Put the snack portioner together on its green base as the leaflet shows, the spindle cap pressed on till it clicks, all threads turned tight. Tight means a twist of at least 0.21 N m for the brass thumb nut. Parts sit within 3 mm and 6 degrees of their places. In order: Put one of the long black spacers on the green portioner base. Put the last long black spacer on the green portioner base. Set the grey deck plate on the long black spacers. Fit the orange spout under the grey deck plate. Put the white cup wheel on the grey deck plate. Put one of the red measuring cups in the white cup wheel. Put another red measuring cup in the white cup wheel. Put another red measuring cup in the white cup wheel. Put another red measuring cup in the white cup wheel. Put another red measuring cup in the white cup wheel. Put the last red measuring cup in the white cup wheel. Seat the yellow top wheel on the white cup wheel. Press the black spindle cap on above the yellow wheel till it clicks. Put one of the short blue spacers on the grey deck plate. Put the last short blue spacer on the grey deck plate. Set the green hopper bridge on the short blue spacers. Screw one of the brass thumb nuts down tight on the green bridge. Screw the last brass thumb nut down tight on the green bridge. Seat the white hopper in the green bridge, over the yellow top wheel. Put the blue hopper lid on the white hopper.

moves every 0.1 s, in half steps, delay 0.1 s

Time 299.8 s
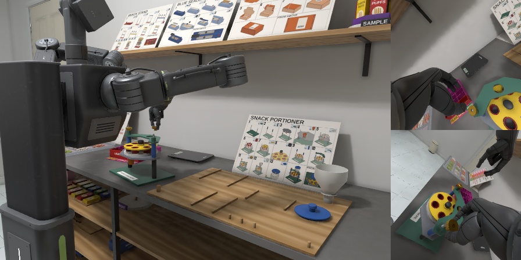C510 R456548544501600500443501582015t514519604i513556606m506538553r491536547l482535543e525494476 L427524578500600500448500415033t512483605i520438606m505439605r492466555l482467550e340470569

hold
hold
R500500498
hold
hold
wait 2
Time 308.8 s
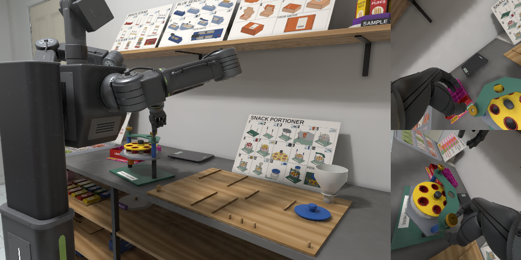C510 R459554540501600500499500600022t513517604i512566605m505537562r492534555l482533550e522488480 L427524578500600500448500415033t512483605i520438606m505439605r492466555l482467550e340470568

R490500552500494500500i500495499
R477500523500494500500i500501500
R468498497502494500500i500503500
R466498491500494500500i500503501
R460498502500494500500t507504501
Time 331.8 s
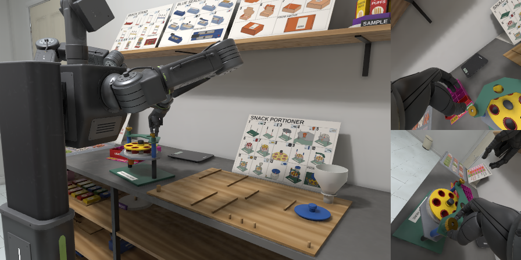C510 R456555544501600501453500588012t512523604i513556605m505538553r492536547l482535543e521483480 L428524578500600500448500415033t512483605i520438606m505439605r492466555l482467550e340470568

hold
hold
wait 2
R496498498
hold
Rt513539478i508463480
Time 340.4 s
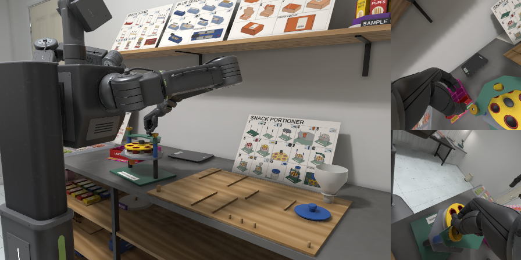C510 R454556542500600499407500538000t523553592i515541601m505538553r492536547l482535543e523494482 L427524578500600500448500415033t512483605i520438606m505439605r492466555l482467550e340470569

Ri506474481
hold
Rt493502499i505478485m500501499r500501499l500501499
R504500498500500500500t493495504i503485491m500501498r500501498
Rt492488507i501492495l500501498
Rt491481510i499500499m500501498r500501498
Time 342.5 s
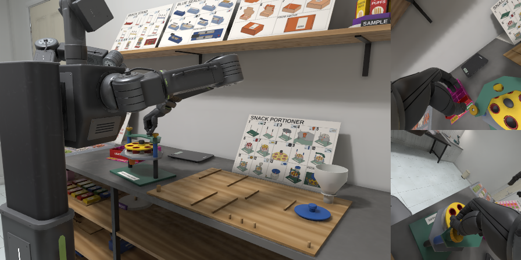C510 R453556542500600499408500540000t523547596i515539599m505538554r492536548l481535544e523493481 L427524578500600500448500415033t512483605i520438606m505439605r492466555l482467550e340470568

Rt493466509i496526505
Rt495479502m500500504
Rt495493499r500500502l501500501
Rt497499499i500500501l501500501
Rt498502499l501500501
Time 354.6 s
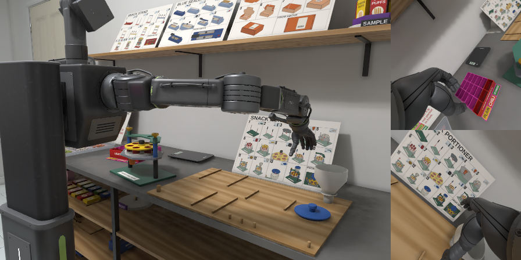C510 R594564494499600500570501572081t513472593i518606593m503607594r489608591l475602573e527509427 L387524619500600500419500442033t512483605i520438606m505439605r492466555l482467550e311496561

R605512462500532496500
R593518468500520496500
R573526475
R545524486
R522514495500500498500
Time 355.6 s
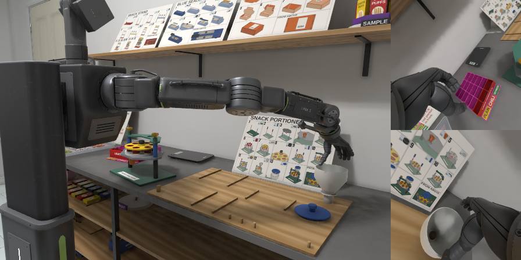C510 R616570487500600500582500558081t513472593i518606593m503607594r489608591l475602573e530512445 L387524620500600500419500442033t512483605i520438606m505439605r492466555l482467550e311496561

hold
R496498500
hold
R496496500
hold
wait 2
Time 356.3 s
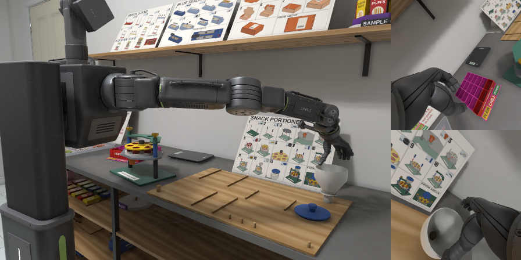C510 R616569487500600500582500558081t513472593i518606593m503607594r489608591l475602573e530512444 L387524620500600500419500442033t512483605i520438606m505439605r492466555l482467550e311496561

R496512498
R496524498
R496532498
R498530498
R498520498
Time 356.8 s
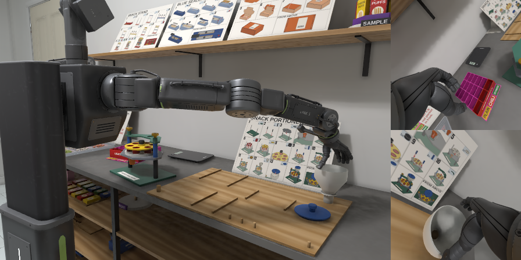C510 R616574487500600500582500558081t513472593i518606593m503607594r489608591l475602573e530514445 L387524620500600500419500442033t512483605i520438606m505439605r492466555l482467550e311496561

hold
hold
hold
R498498500t500503502i500498502m500497502r500496503l501497503
R498500502t500505504i500495504m500495504r500493504l501495505
Rt500505503i500495504r500493504
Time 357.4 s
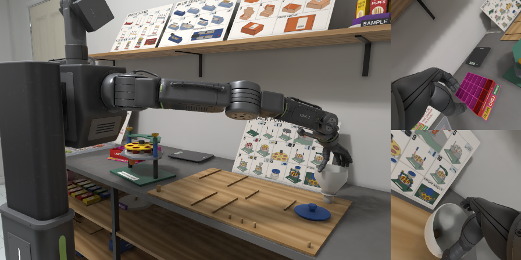C510 R616576487500600500582500558081t513475595i518604595m503604596r489604594l476600576e530515446 L387524619500600500419500442033t512483605i520438606m505439605r492466555l482467550e311496561

Ri500494504m500495504r500494504l500496504
Ri500494504m500495504r500496503l500496504
Rt500501501i500494503m500495503r500496503l500496504
Rt500502502i500494503m500494503r500495503l501496503
R498498498t500504502i500495503m500494503r500495503l500496503
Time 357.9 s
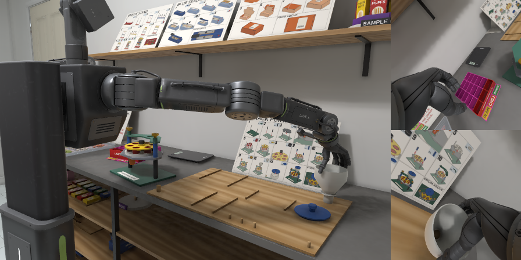C510 R616576488500600500582500558081t513479597i517595600m503596602r489596599l476593582e530515446 L387524619500600500419500442033t512483605i520438606m505439605r492466555l482467550e311496561

Rt500505503i500500501m500495503r500495503l500493505
Rt500499500i500502499m500496503r500495502
Rt500502501i500496502m500499500r500496501l500497502
Rt500507502i500493502
Rt500512504i500492503m500498499r500498501
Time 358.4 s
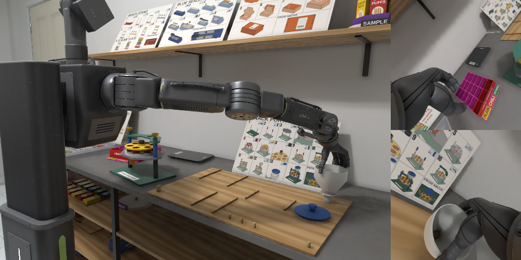C510 R616576487500600500582500558081t513482599i518595601m503594603r489590602l476587586e530515446 L387524620500600500419500442033t512483605i520438606m505439605r492466555l482467550e311496561

Rm500497500r500497501
Rt499509503m500496501
Rt498508502i500491503m500495501r501498501
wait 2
R498478498t498507502r501496501
R498454500
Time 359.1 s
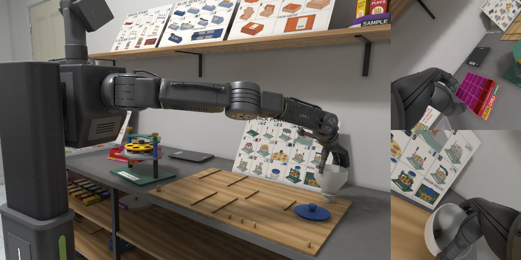C510 R616576487500600500582501558081t514484600i518595601m504594603r489591602l476587586e530514446 L387525620500600500419500442033t512483605i520438606m505439605r492466555l482467550e311496561

R496422500
R486404505500498498500
R455408520500492498500e490456442
R418424539500486500500t497507502e483466425
R390446552500482500500e481484421
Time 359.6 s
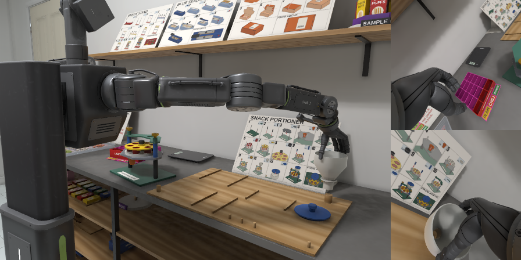C510 R612560489501600499580500560081t513483600i518595601m504594603r490591602l476587586e529506436 L388524620500600500419500442033t512483605i520438606m505439605r492466555l482467550e311496561

R376462559502482502500e481498433
R374468561502482502500
R372472563502482502500
R372472563500482502500
R372472563500480502500
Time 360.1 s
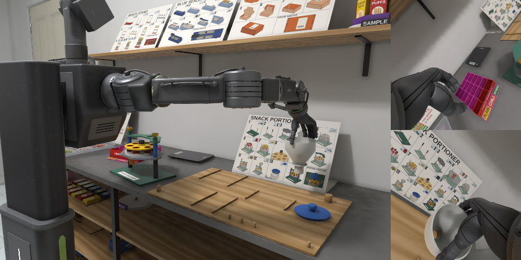C510 R587552502501600500572499569081t513483600i518595601m504594603r490591602l476587586e525507424 L387524619500600500419500442033t512483605i520438606m505439605r492466555l482467550e311496561

R374472563500480502500t498506501
R374472561500480502500
R374474561500482502500
R372474563500480502500
R372474563500480502500e507476530
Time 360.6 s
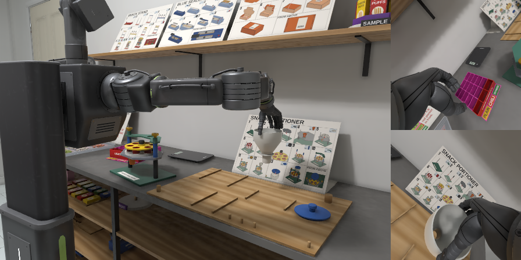C510 R561546515501600500562499578081t512483600i518595601m504594603r490591602l476587586e526506424 L387525620500600500419500442033t512483605i520438606m505439605r492466555l482467550e311496561

R372474563500480502500e512470538
R374472561500482502500e512466546
R374472561500482502500
R374472561500480502500
R374474561500480502500
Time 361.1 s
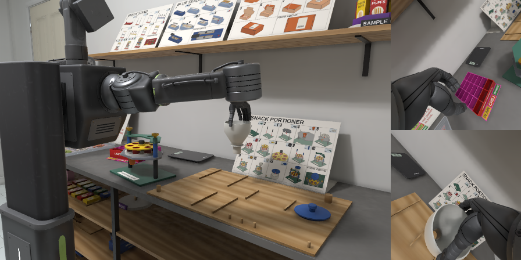C510 R534540529501600500551499586081t512483600i518595601m504594603r490591602l476587586e528500434 L387525620500600500419500442033t512483605i520438606m505439605r492466555l482467550e311496561

R374474561500480502500t499505502i499492503r500496501
R374474563500482502500
R374474561500482502500e498450594
R374474561500482502500e492448598
R374472561500480502500e484448603
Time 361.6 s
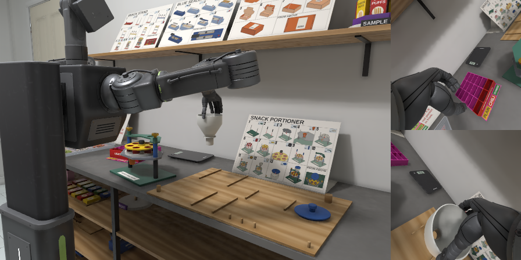C510 R507535542501600500539500592081t513482600i518594601m503593603r489590602l476587586e528490452 L387525620500600500419500442033t512483605i520438606m505439605r492466555l482467550e311496561

R374472561502480502500e476452605
R376472561502482502500e470456605
R376472559502482502500e460458606
R378472559500482502500e454462606
R376474559500482502500e446464604
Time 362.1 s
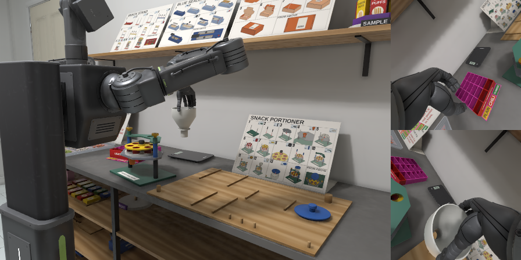C510 R481529555501600500526500597081t513482600i517594601m503593603r489590602l476587586e521480475 L387525620500600500419500442033t512483605i520438606m505439605r492466555l482467550e311496561

R378476559502486500500e438468605
R380482559502490500500e430472601
R386494557e426480597
R396508552e428492589
R425528535e447506568
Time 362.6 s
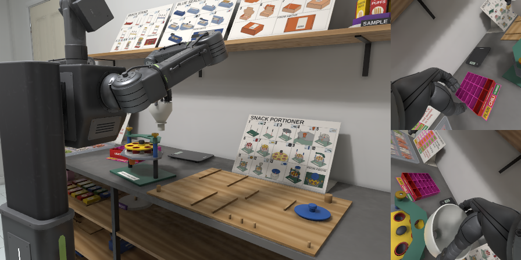C510 R455526568501600499518500598081t513482600i517594601m503593603r489590602l476587586e506474496 L387525620500600500419500442033t512483605i520438606m505439605r492466555l482467550e311496561

R457540520e470516545
R484534507e489514522
hold
hold
hold
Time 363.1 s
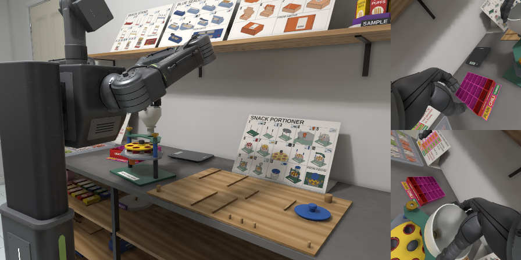C510 R447532572501600500518500598081t513482600i517594601m503593603r489590602l476587586e502476502 L387525620500600500419500442033t512483605i520438606m505439605r492466555l482467550e311496561

R500498496
hold
R502500496500500502500
R502502498498500502500
R502506498496500502500
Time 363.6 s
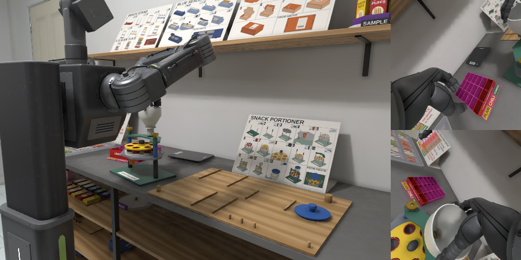C510 R447532572500600500517500598081t513482600i517594601m503593603r489590602l476587586e502476502 L387525620500600500419500442033t512483605i520438606m505439605r492466555l482467550e311496561

R502508498
R502510498
R500510496
R500510496
R500510496 L500498496
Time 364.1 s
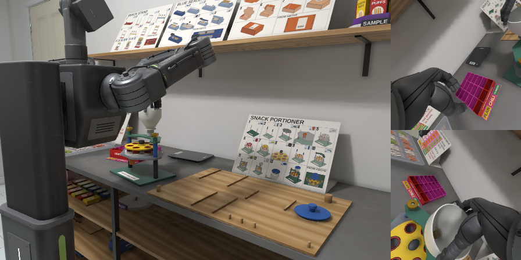C510 R447534572499600498518502598081t513482600i517594601m503593603r489590602l476587586e502477503 L387525620500600500419500442033t512483605i520438606m505439605r492466555l482467550e311496561

hold
hold
hold
R502500496
hold
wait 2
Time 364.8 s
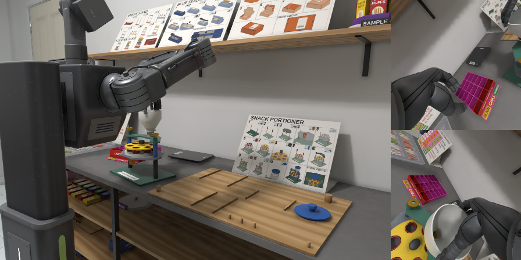C510 R447536572499600498517502598081t513482600i517594601m503593603r489590602l476587586e503478503 L387525620500600500419500442033t512483605i520438606m505439605r492466555l482467550e311496561

hold
R502498496
R504498494
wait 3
Rm500495501r501496501
hold
R500506498
R500518498500500498500
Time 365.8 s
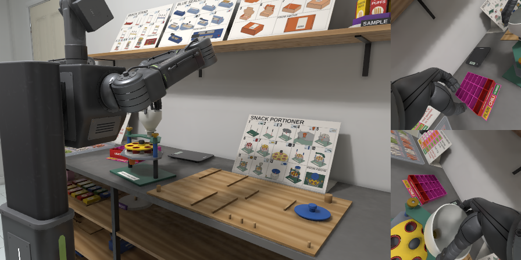C510 R447536572499600498518502598081t513482600i517594601m503593603r489590602l476587586e503478502 L387525620500600500419500442033t512483605i520438606m505439605r492466555l482467550e311496561

R498530498
R498534498
R498528498500500498500
R500516498
R500506496
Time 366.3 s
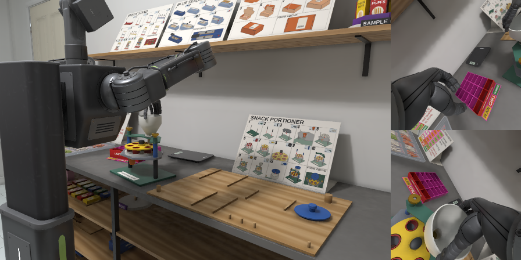C510 R447542572501600498518502598081t513482600i517594601m503593603r489590602l476587586e502481505 L387525620500600500419500442033t512483605i520438606m505439605r492466555l482467550e311496561

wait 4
Rt498504501i500495502m500497501r501497501
Rt500501500i500499500m500499500r500499500
R502496498t500499499i500501499m500501499r500501500
Rt500499499i500501499m500502499r500502499l500501499
Rt499498499i500502499m500502499r500502499l500502498
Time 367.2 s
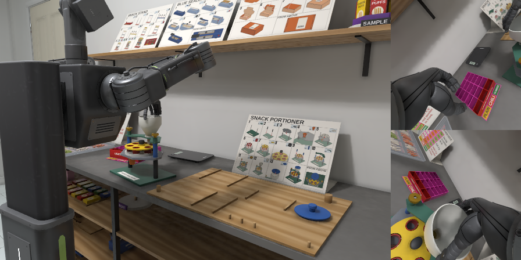C510 R447542572501600498518502598081t513481599i518596600m503595603r489591602l476587586e502481505 L387525620500600500419500442033t512483605i520438606m505439605r492466555l482467550e311496561

R500496496t500497498i500503498m500503498r500503498l500504498
R500488496t498495496i500507495m500508494r500510493l500509494
R500478496t499493494i500509493m500510492r500514490l499515487
Rt500495496i500507495m500508494
R500486498l499507493
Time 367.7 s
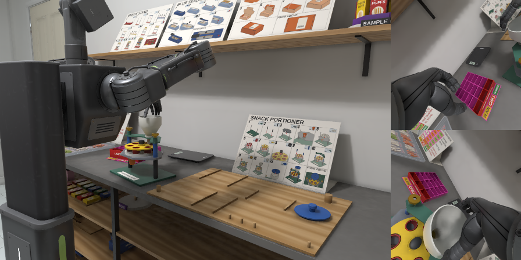C510 R447539572501600498518502598081t512473593i518605594m503605595r489605592l476599577e502480504 L387525620500600500419500442033t512483605i520438606m505439605r492466555l482467550e311496561

hold
hold
hold
R510480490t500503502i500498502m500498502r500499502l501497503
R523462479500502500500t500507505i500492506m500492506r500493506l501492507e515478471
R552460458500504500500t500512507i500488508m500489508r500489508l501489510e538478444
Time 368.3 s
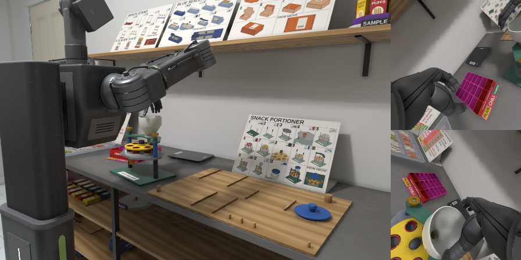C510 R448537572501600498518502598081t512474594i518605594m503605595r489606592l476600576e503478502 L387525620500600500419500442033t512483605i520438606m505439605r492466555l482467550e311496561

R578472437t500510506i500487508m500488508r500487508l500489508e557488422
R597494422500506500500i500488507m500488506r500487506l500490507e572506405
R605510416500506500500t500503502i500488504m500488503r500487503l500490505e574518397
R607524416500506500500t500504502i500488502m500488501r500489501e572530393
R605532416500506500500t500506503i500489500m500488500r500489500l500496502e566538387
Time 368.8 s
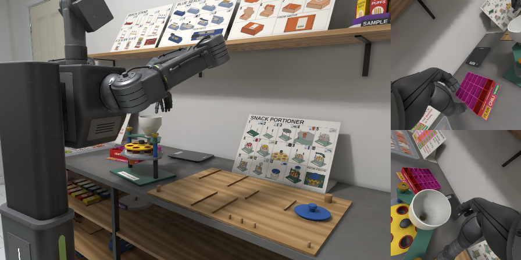C510 R467535557501600499522501598081t512486602i518582606m503584605r489584602l477579590e517479483 L387525620500600500419500442033t512483605i520438606m505439605r492466555l482467550e311496561

R603538416t500509503i500493499m500490500r500495500l500497501e557546384
R603542416498506500500t500511502i500498499m500495500r500495500e549552378
R603542416498506500500t500509501i500498500m500497500r500496500e539556374
R603544418498506500500t500510500e529560373
R603544418500506500500t500502500i500496500m500498500e517564369
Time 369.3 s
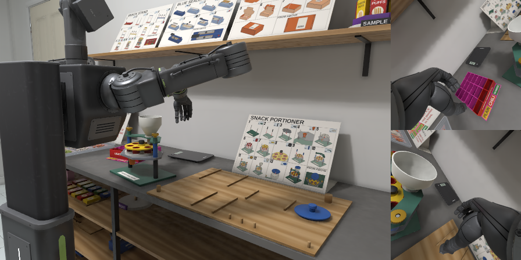C510 R487542542500600499525501597063t512499605i518575605m503574605r489575602l477576591e528490456 L387525620500600500419500442033t512483605i520438606m505439605r492466555l482467550e311496561

R601546418500506500500i500499500m500499500
R601544418t501500500
R601544418498506498500t500506500i500498500m500499500
R601544420498506498500t500501500i500501500m500501500
R601544420500506500500t500501500i501500500m499500500
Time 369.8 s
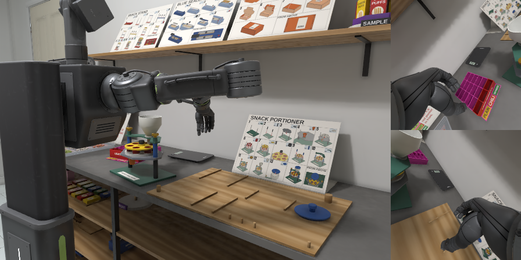C510 R509552525500600499529501596056t513504605i517572605m504573605r489574602l477576591e527505429 L387525620500600500419500442033t512483605i520438606m505439605r492466555l482467550e311496561

R601544420500506500500t500501500i500501500m500501500l500499500
R601544418500506500500t500501500
R601542418500506498500l500499501
R601542418500506498500e457538438
R601542420500506498500e464530451
